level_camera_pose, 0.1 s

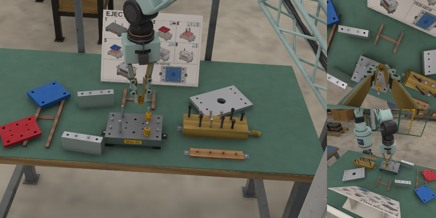R -37 935 1240, 1 100 0, 97 -1 22, 20. Base. Camera 1069, 3 63 78, 100 -5 0
R491734560501600500597499522020 B500500500

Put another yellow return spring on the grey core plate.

R481730556500600500597500522014
